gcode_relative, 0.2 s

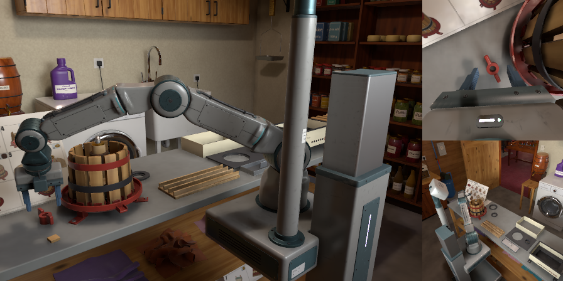R 433 588 819, 26 -6 -96, -21 -98 0, 64. Base. Camera -539 772 1265, 74 -61 -28, -63 -78 1

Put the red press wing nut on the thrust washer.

G91 G1 X0.1 Y0.5 Z-8.5
